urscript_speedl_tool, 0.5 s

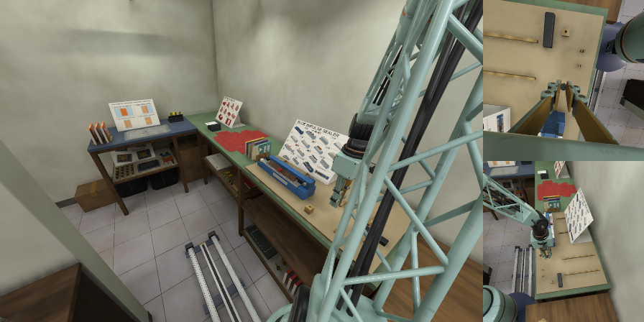R 418 526 513, 2 100 0, -85 1 -53, 14. Base. Camera 648, 0 53 85, 100 0 0

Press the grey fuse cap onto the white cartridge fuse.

speedl(in_tool([-0.217, -0.020, -0.076, 0.00, 0.00, 0.00]), a=5)
rq_move(255)
set_base([0.000, 0.000, 0.000])
